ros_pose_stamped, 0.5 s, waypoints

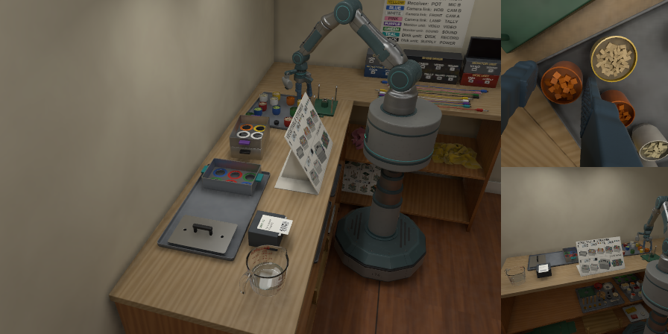R 568 -219 40, -1 0 -100, 70 71 -1, 58. Base. Camera 154 1964 1116, 26 -77 -58, -95 -30 -3
pose: {position: {x: 0.5680, y: -0.2186, z: 0.0397}, orientation: {x: -0.381, y: -0.925, z: 0.003, w: 0.003}}
gripper: {position: 0.0580}
base: {forward: 0.0000, left: 0.0000, turn_left: 0.000}

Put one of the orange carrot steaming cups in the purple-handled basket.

pose: {position: {x: 0.5667, y: -0.2197, z: 0.0314}, orientation: {x: -0.381, y: -0.925, z: 0.003, w: 0.001}}
gripper: {position: 0.0410}
